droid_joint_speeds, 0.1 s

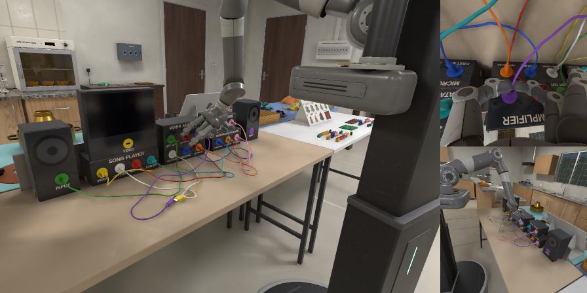R joints -36 62 -26 111 -40 -39 -19, 637 176 106, 43 27 -86, -36 92 11, 0, tips 0 -13 156, 30 112 167, 0 8 159, -30 111 167. Torso joints 936. Base. Camera -344 649 437, 82 -47 -32, -49 -87 4

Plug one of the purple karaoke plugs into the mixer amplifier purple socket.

[0.05, 0.02, 0.01, -0.07, -0.07, 0.02, 0.03, 1.00, 0.000, 0.000, 0.000, 0.000, -0.019, 0.015, 0.000, 0.000, 0.000, 0.000, -0.025, 0.017, 0.000, 0.000, 0.000, 0.00]
